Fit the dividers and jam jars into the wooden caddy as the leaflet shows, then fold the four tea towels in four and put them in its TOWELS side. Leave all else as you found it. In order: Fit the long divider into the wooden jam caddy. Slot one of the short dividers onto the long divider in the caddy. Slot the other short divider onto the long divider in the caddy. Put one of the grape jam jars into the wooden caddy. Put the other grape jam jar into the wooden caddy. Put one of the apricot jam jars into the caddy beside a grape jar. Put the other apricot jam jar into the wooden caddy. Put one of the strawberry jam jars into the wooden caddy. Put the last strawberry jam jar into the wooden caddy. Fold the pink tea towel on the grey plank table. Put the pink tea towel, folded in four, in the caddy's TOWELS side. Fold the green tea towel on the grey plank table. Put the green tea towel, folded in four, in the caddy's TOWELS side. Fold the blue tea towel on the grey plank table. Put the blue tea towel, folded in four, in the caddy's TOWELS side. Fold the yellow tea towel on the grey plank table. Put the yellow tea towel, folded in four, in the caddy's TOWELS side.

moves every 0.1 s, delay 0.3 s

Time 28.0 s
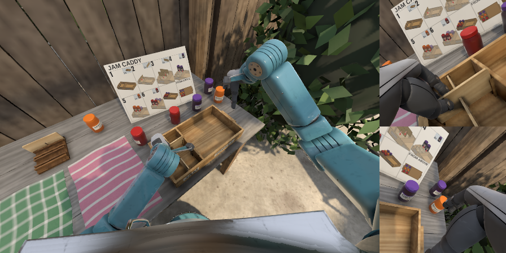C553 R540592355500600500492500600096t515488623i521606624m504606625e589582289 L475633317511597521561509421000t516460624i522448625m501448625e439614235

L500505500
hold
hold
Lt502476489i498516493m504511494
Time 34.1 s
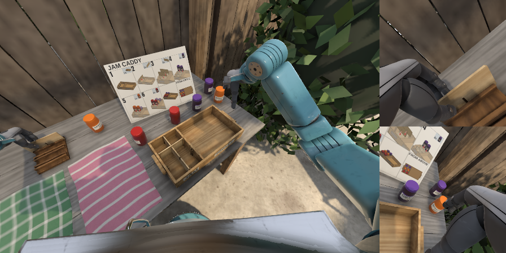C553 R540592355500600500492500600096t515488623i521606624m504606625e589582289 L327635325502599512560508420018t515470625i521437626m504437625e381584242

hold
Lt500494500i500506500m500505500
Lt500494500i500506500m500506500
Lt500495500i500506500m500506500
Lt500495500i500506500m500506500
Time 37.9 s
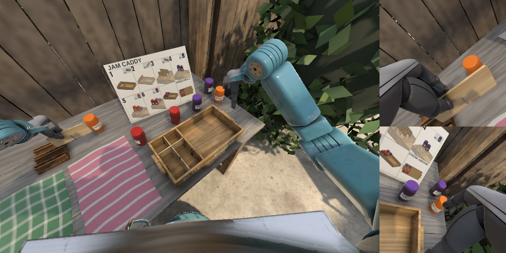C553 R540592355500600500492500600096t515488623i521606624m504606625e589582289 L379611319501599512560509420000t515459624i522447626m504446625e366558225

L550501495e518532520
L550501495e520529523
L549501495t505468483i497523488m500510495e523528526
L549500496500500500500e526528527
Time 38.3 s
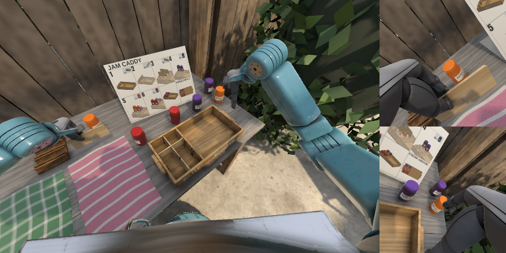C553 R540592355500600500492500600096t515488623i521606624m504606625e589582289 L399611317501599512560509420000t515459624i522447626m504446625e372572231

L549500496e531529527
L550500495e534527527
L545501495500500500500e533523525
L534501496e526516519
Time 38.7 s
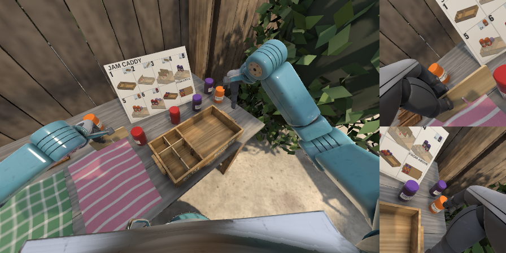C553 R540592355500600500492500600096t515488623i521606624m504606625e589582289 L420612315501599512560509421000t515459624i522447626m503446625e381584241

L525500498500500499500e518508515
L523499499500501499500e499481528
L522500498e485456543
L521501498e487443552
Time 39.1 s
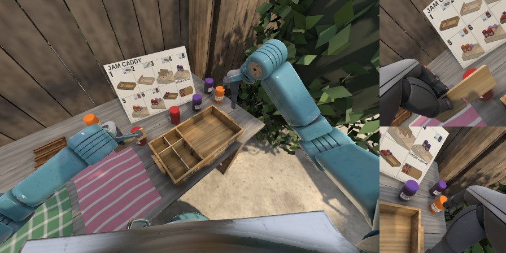C553 R540592355500600500492500600096t515488623i521606624m504606625e589582289 L438612313501599513560510421000t515459624i522447626m503446625e394593251

L525502497499499499500e502444554
L529500496e517450550
L535500495499499500500e532458547
L542502494e545465544
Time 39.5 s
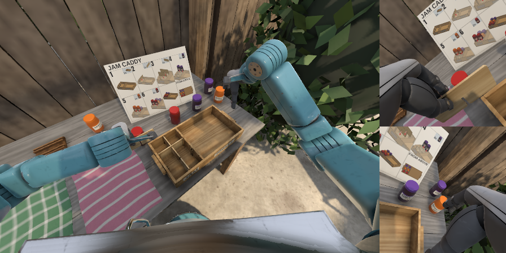C553 R540592355500600500492500600096t515488623i521606624m504606625e589582289 L448612313501599514559510420000t515459624i522447626m503446625e393580267

L545506492500500500500e552474538
L545510489e554484528
L541513486e551494519
L536513486e546500511
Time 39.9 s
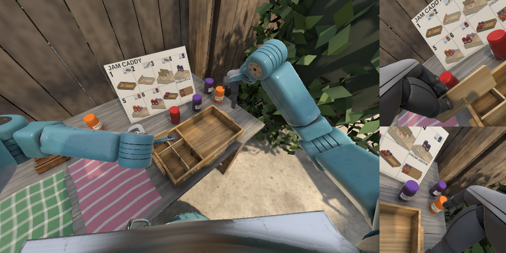C553 R540592355500600500492500600096t515488623i521606624m504606625e589582289 L462612311501599513560510421000t515459624i522447626m503446625e405562287

L528512489e535503506
L520508493e523502503
L511505495e514502501
L505502498
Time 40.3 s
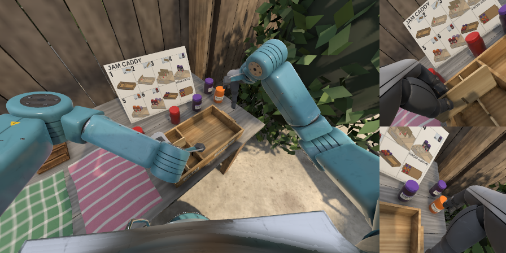C553 R540592355500600500492500600096t515488623i521606624m504606625e589582289 L479617305501599514560510421000t515459624i522447626m503446625e426558296

hold
L500500500
hold
hold
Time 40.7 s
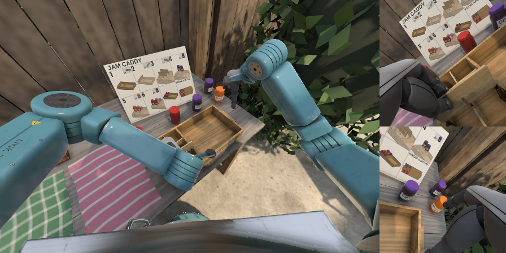C553 R540592355500600500492500600096t515488623i521606624m504606625e589582289 L485619303501599514560510421000t515459624i522447626m503446625e433559297

L500502500500498500500
L500504501501497500500
L501505501e504500500
L501505500
L500504500i497524487
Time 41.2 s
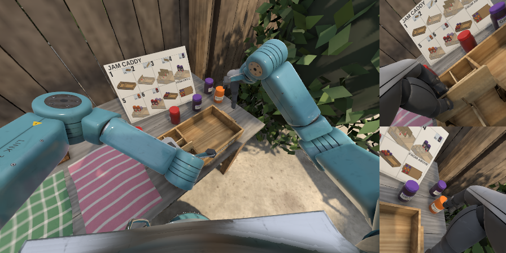C553 R540592355500600500492500600096t515488623i521606624m504606625e589582289 L485620303501599514562510422000t515459624i522447626m503446625e433559297

L500505500
L500506500
L500507499
L500508500
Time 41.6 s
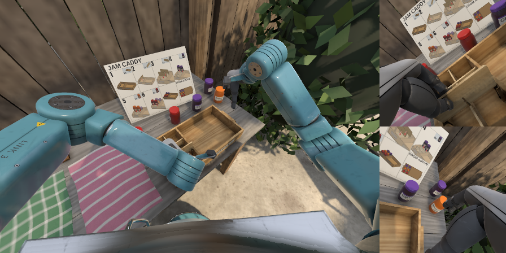C553 R540592355500600500492500600096t515488623i521606624m504606625e589582289 L485622304501599514562510422000t515459624i522447626m503446625e434560297

L500510500
L500511500
L500511500
L500510500
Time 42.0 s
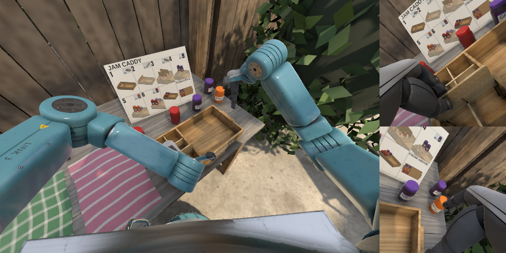C553 R540592355500600500492500600096t515488623i521606624m504606625e589582289 L485625304501599514562511422000t515459624i521447626m503446625e434561296

L500508500
L500508500
L500508500
L500510500
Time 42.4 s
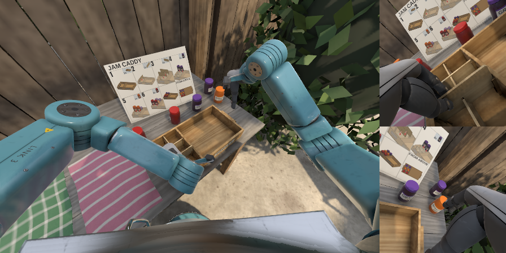C553 R540592355500600500492500600096t515488623i521606624m504606625e589582289 L485630303501599514562511422000t515459624i521447626m503446625e434564295

L500511500e503502500
L500510500e503502500
L500508500
L500507500
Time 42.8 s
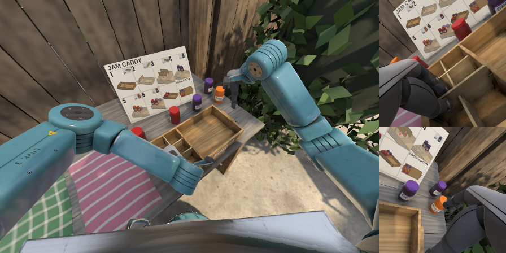C553 R540592355500600500492500600096t515488623i521606624m504606625e589582289 L485634303501599514562510422000t515459624i521447626m503446625e435566295

L500505500
L500503500
hold
hold
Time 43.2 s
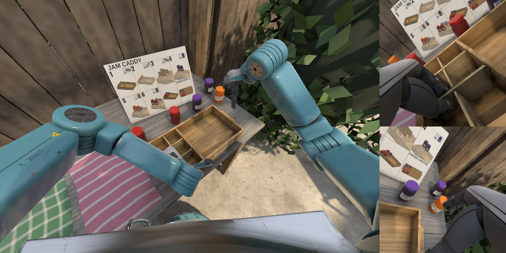C553 R540592355500600500492500600096t515488623i521606624m504606625e589582289 L485637303501599514562511422000t515459624i521447625m503446625e436567294

Lt502483494i499513495m501505498
Lt500499500i500501500m500501500
Lt500501500i500499500m500499500
Lt500501500i500498500m500498500
Lt500501499i500498499m500498499
Lt500502499i500497499m500497499
Lt500508499i499491499m500492500
Lt501508500i500492500m501493501
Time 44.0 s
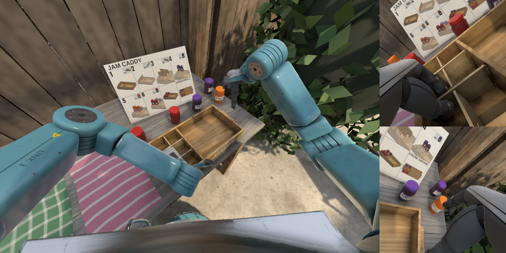C553 R540592355500600500492500600096t515488623i521606624m504606625e589582289 L485637303501599514562511422002t515462625i521445626m503444625e436567294

Li500495501
Lt500502501
hold
hold
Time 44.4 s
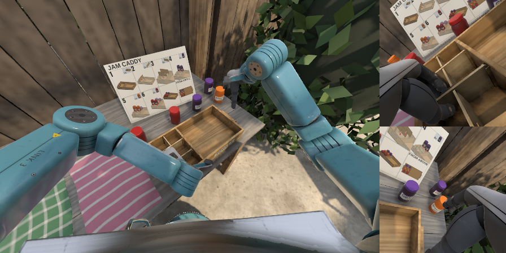C553 R540592355500600500492500600096t515488623i521606624m504606625e589582289 L485637303501599514562510422016t515469624i521437625m503437625e436567294

hold
L500493500
L500486500
L499477501
L497472501
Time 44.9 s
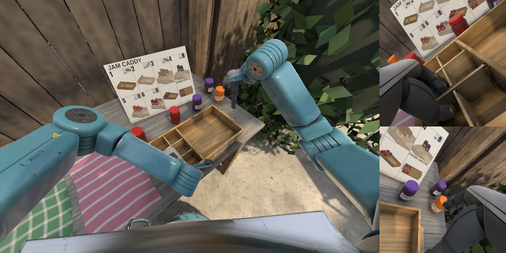C553 R540592355500600500492500600096t515488623i521606624m504606625e589582289 L485637303501599514562510422018t515470625i521437626m504437625e436567294

L491469504499502501500e488478506
L485471506498503501500e482475505
L488482504499503501500
hold
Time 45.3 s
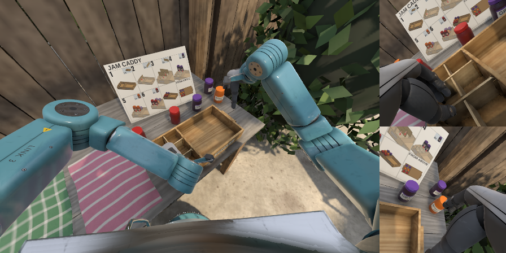C553 R540592355500600500492500600096t515488623i521606624m504606625e589582289 L484627304501599514562510422018t515470625i521437626m504437625e434564295

L500500500
hold
hold
L485493506498503501500t500504500i500496500m500496500
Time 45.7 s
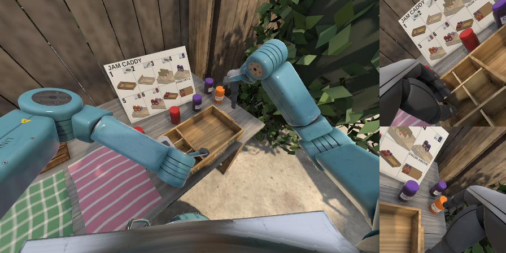C553 R540592355500600500492500600096t515488623i521606624m504606625e589582289 L481621305501599513559510420018t515470625i521437626m504437625e429557297

L469487511496507502500t500510500i500490500m500490500
L460484514495508502500t500515500i500485500m500485500
L460485514496508502500t500518500i500483500m501483500e453470488
L461487515496508502500t500519500i500482500m501482500
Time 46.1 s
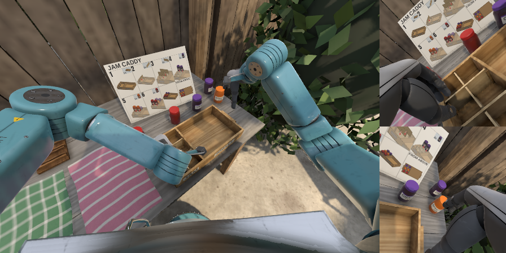C553 R540592355500600500492500600096t515488623i521606624m504606625e588582289 L476619307500599511557509418021t515471625i521435626m504435625e426555297

L461490517497507502500
L460494518498506501500
L460497519499505500500i500497499e461486473
L460499520499504500500e464488472
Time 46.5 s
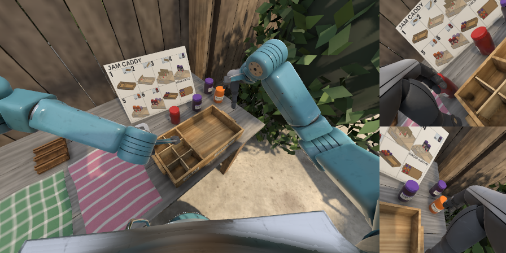C553 R540592355500600500492500600096t515488623i521606624m504606625e589582289 L460613312498600505546505412062t515492625i521414626m504414626e406544292

L460499520500503500500e469491472
L459499520500504500500e472495471
L459499520500504500500e475495472
L460499520499504500500e479497474
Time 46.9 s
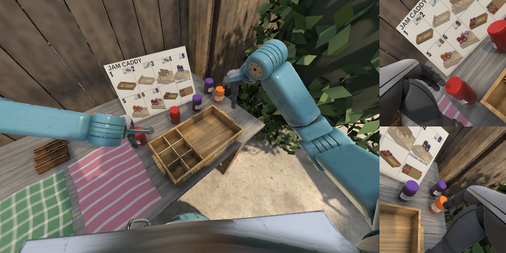C553 R540592355500600500492500600096t515488623i521606624m504606625e589582289 L443612321498600503540504408072t515497625i521410625m505410625e390538281

L461499520499504499500e483497476
L460499520499504499500e486496479
L459500519500504500500
L460499520500504500500
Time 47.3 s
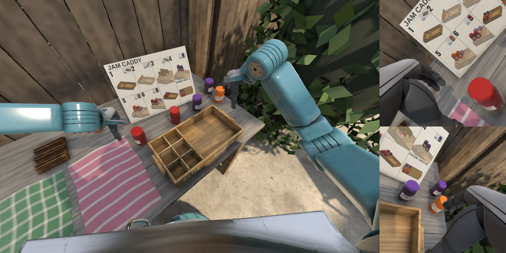C553 R540592355500600500492500600096t515488623i521606624m504606625e589582289 L427612329499600502535503406072t515497625i521410625m505410625e379536269

L460498520500503500500
L460499520500503500500
L460500520499504500500
L460500520499504500500
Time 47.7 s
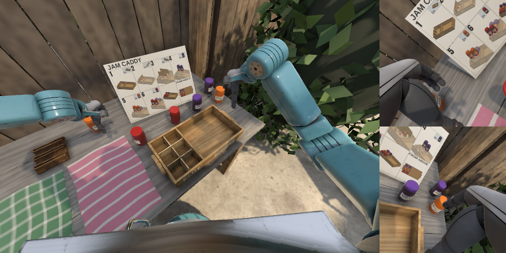C553 R540592355500600500492500600096t515488623i521606624m504606625e589582289 L410611337499600501529502404072t515497625i521410625m505410625e374535261

L461501520500504500500
L464505520500503500500
L467511521500502500500
L474516520
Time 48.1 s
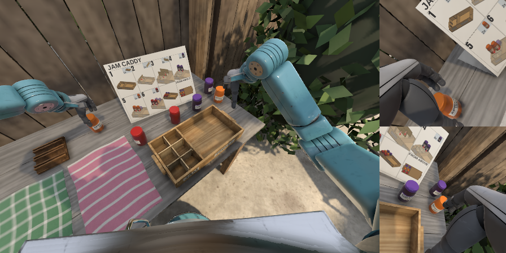C553 R540592355500600500492500600096t515488623i521606624m504606625e589582289 L393611345500600500524500403072t515497625i521409625m505410625e373535259

L481518517500501501500
L487515512
L491511508
L495505504
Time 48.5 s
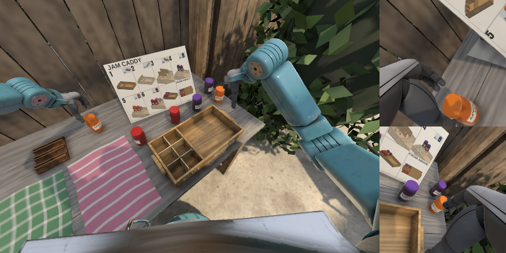C553 R540592355500600500492500600096t515488623i521606624m504606625e589582289 L381616354500600500521500402072t515497625i521409625m505410625e375537263

L499502502
hold
hold
hold
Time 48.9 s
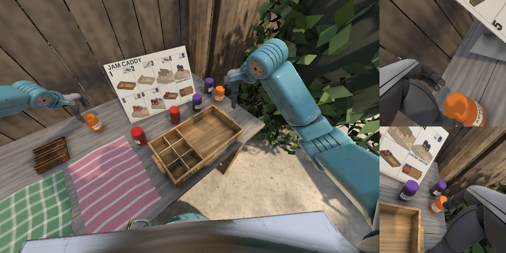C553 R540592355500600500492500600096t515488623i521606624m504606625e589582289 L378620357500600500521500402072t515497625i521409625m505410625e378540267

L500505499
L500509499
L500512500
L500512501
L500512500
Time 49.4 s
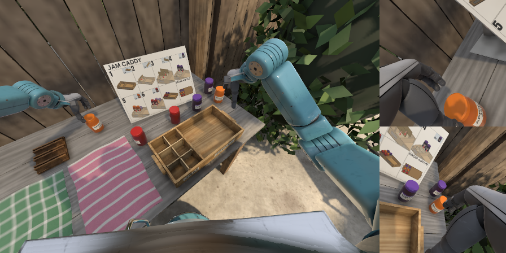C553 R540592355500600500492500600096t515488623i521606624m504606625e589582289 L378620357499600500521500402072t515497625i521409625m505410625e378541268

L500512500
L500507500
hold
L500500500
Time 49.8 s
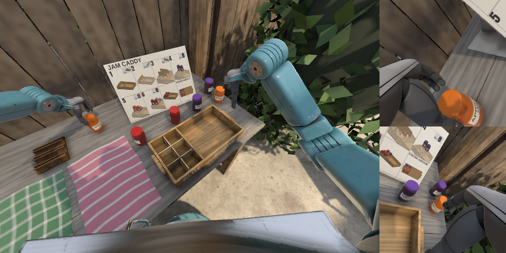C553 R540592355500600500492500600096t515488623i521606624m504606625e589582289 L378626356499600500521500402072t515497625i521409625m505410625e379543269

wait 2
Lt500497499i500507500m500506500
Lt500491499i500512500m500511500
Lt500490500i500513500m500512500
Lt500488500i500507500m500511500
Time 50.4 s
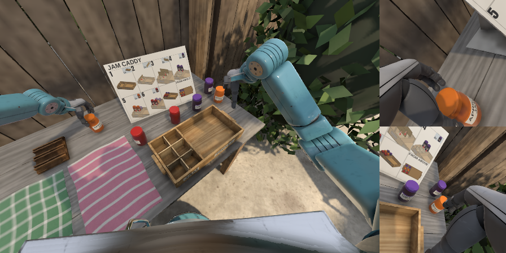C553 R540592355500600500492500600096t515488623i521606624m504606625e589582289 L378627357499600500521500402072t515497625i521409625m505410625e379544269

Lt500496500i500505500m500505500
Lt500497500i500504500m500503500
Lt501494499i500505499m500502499
Lt502480497i499512498m500506498
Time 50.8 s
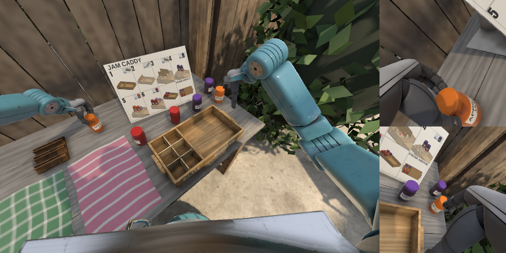C553 R540592355500600500492500600096t515488623i521606624m504606625e589582289 L378627357499600500521500402050t515487624i521422625m505422625e379544269

Lt503468492i499519496m500510497
Lt503468492i499520496m500510497
Lt502467491i499522495m500513497
Lt502470493i499521495m500512497
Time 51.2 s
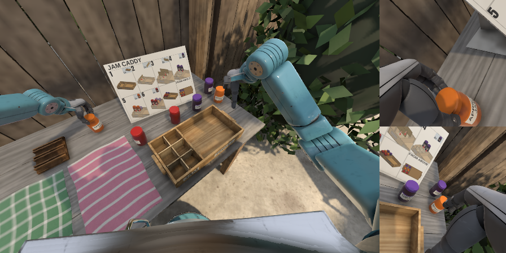C553 R540592355500600500492500600096t515488623i521606624m504606625e589582289 L378627357499600500521500402045t515484624i521425625m504425625e379544269

Lt502474494i499518496m500510498
Lt502479496i500514497m500508498
Lt501484498i500511499m501506499
Li500511498
Lt502473494i499518496m501510498
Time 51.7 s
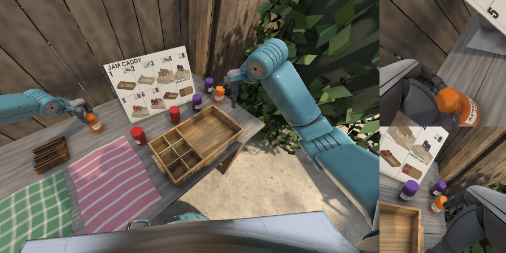C553 R540592355500600500492500600096t515488623i521606624m504606625e589582289 L378627357499600500521500402043t515484624i521425625m504426625e379544269

Lt503465490i499522494m500512496
Lt504465490
Lt504463489i499523493m500514496
hold
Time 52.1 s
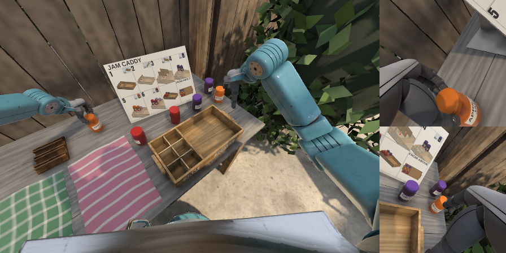C553 R540592355500600500492500600096t515488623i521606624m504606625e589582289 L378627357499600500521500402044t514485625i521426625m504426625e379544269

hold
hold
L500494500
L500487500
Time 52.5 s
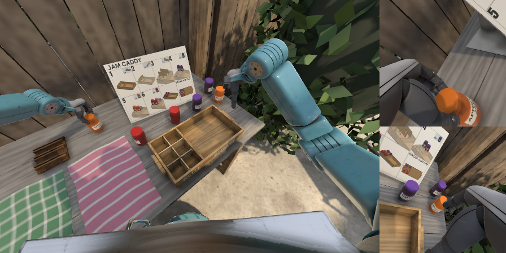C553 R540592355500600500492500600096t515488623i521606624m504606625e589582289 L378627357499600500521500402043t514484624i520426625m503426625e379544269

L501477500
L503470497500501499500
L507466492500503500500e491481487
L511467486500505500500
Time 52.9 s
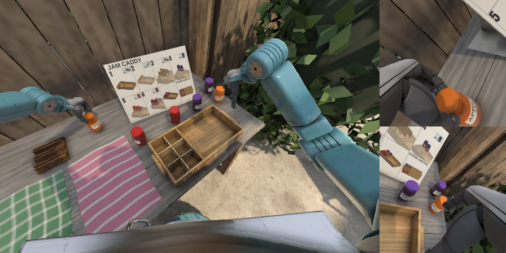C553 R540592355500600500492500600096t515488623i521606624m504606625e589582289 L378624356499600500521500402043t514484624i520426625m503426625e379543268

L517469481500506500500
L520472477500508500500
L523474476500509500500
L524477475500510500500
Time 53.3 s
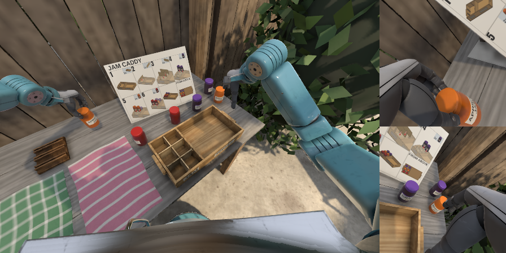C553 R540592355500600500492500600096t515488623i521606624m504606625e589582289 L381612353500600500516500401043t514484624i520426625m503426625e375537263

L527483474500511500500
L529489474499513499500
L531494473499515499500
L532497473500516500500
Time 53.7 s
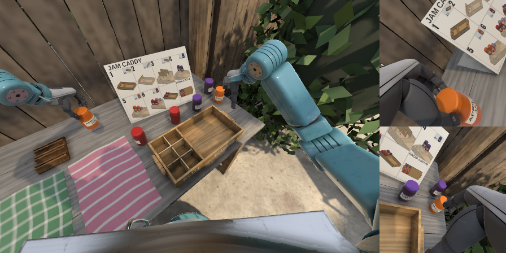C553 R540592355500600500492500600096t515488623i521606624m504606625e589582289 L391602342499600501503501400043t514484624i520426625m503426625e370534253

L533499473500516500500
L534499473499516500500
L534499473499516499500
L533500474499516499500
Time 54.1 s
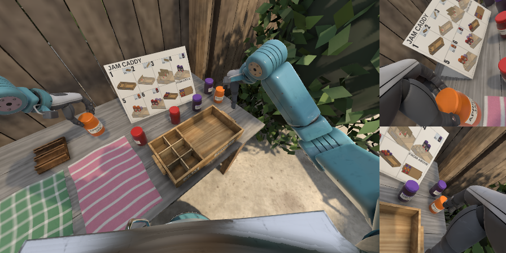C553 R540592355500600500492500600096t515488623i521606624m504606625e589582289 L404600331499600501482501402043t514484624i520426625m503426625e367535245

L529500477500514500500e498498496
L524499481500512500500
L518499486500509500500
L512499490499506499500
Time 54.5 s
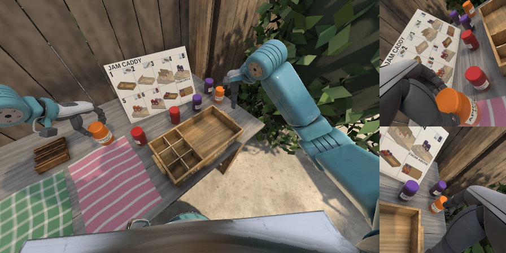C553 R540592355500600500492500600096t515488623i521606624m504606625e589582289 L417600320500600500460500408043t514484624i520426625m503426625e366536241

L506499495
L503499498500501500500t503464490i500524494
L501499500
hold
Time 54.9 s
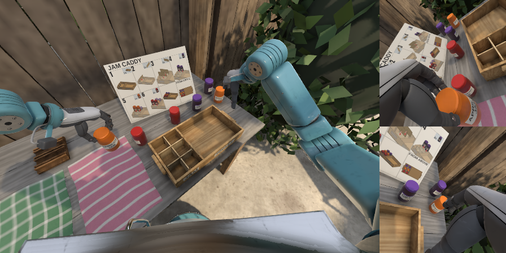C553 R540592355500600500492500600096t515488623i521606624m504606625e589582289 L424600315500600500450500414043t514484624i520426625m503426625e366535240

hold
B500498503
B501492513
B502482526
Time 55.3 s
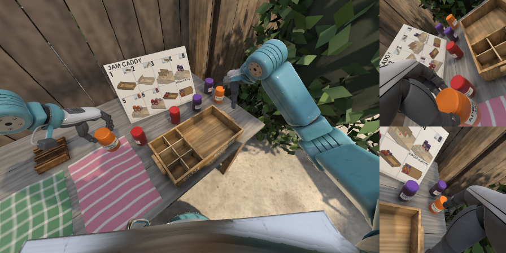C553 R540592355500600500492500600096t515488623i521606624m504606625e589582289 L424600315500600500449500414043t514484625i521426626m504427626e366535240

B504473540
B505465551
B506459561
L500499500 B507455568
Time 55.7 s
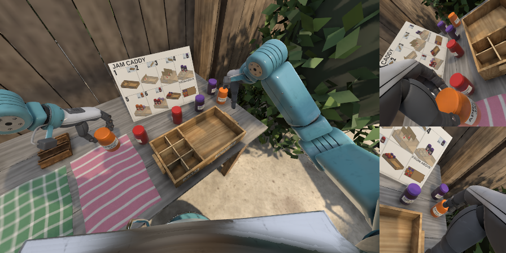C553 R540592355500600500492500600096t515488623i521606624m504606625e589582287 L424600315500600500449500414043t514484625i521426626m504427626e365535242

B507452572
B508451574
B508451573
B507454569
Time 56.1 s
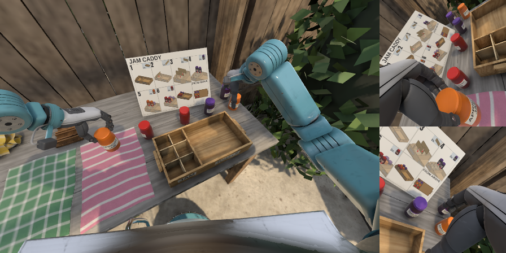C553 R540592355500600500492500600096t515488623i521606624m504606625e588582286 L424600315500600500449500414043t514484625i521426626m504427626e364535244

B506459563
B505464554
B504471543
B503480530
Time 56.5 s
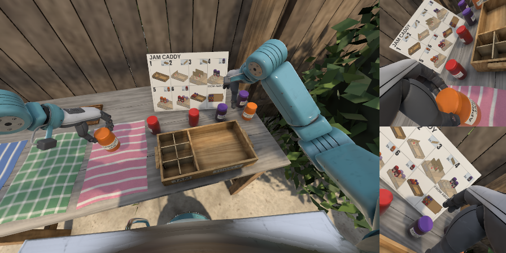C553 R540592355500600500492500600096t515488623i521606624m504606625e588582286 L424600315500600500449500414043t514484625i521426626m504427626e364535243

B502489517
hold
hold
hold
